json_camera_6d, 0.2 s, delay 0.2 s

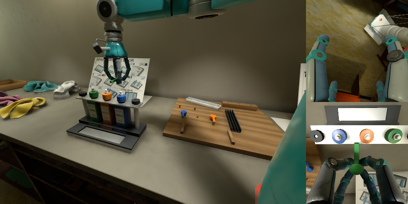R -136 -94 474, 0 92 39, -42 -36 83, 21, tips 0 -17 122, 16 0 123, 0 17 123, -18 0 122. L -403 -53 -151, 0 92 39, 70 -28 66, 126, tips 0 73 123, 73 0 123, 0 -73 123, -73 0 123. Base. Head -46 23. Camera 1110, 0 -92 -39
{"right": {"position": [-0.136, -0.094, 0.474], "rotation": [-0.906, 0.161, -0.391, -0.423, -0.355, 0.834], "gripper": 0.021, "thumb": [0.000, -0.017, 0.122], "index": [0.016, 0.000, 0.123], "middle": [0.000, 0.017, 0.123], "ring": [-0.018, 0.000, 0.122]}, "left": {"position": [-0.403, -0.053, -0.151], "rotation": [-0.714, -0.274, 0.644, 0.700, -0.281, 0.657], "gripper": 0.126, "thumb": [0.000, 0.073, 0.123], "index": [0.073, 0.000, 0.123], "middle": [0.000, -0.073, 0.123], "ring": [-0.073, 0.000, 0.123]}, "base": [0.000, 0.000, 0.000], "head": [-0.797, 0.404]}

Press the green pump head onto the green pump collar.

{"right": {"position": [-0.223, -0.095, 0.466], "rotation": [-0.906, 0.161, -0.392, -0.424, -0.359, 0.832], "gripper": 0.006, "thumb": [0.000, 0.001, 0.112], "index": [-0.012, 0.000, 0.105], "middle": [0.002, -0.011, 0.105], "ring": [0.008, 0.000, 0.106]}, "left": {"position": [-0.403, -0.053, -0.151], "rotation": [-0.714, -0.273, 0.644, 0.700, -0.282, 0.657], "gripper": 0.126, "thumb": [0.000, 0.073, 0.123], "index": [0.073, 0.000, 0.123], "middle": [0.000, -0.073, 0.123], "ring": [-0.073, 0.000, 0.123]}, "base": [0.000, 0.000, 0.000], "head": [-0.794, 0.403]}
